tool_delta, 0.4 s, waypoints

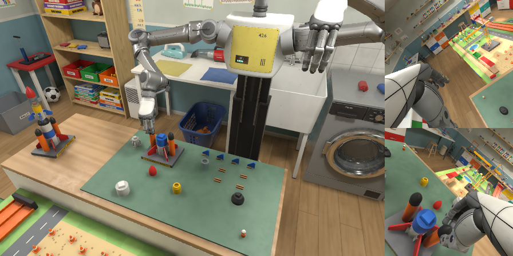R -204 677 916, 0 100 0, -14 0 -99, 20, tips 15 32 134, 26 67 136, 7 68 136, -11 47 60. L 310 235 626, 0 100 0, 39 0 92, 104, tips 9 10 133, 25 -112 135, 6 -113 135, -11 -113 131. Base. Camera 830, -1 59 81, 100 1 0

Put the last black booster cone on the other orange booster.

R500500500500500500503t500499500i500502500m500501500r500500500 L500500500500500500500 B500500500
